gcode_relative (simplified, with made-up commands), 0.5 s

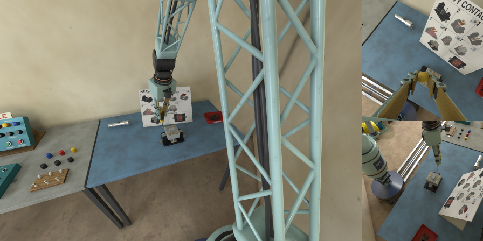R 743 60 247, 22 6 -97, 34 -94 2, 31. Base. Head -20 38. Camera 61 180 725, 74 -27 -61, -34 -94 0

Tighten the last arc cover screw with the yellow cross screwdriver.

G91 G1 X2.9 Y-1.2 Z-0.4 A0.0 B-0.1 C31.3 S0.0
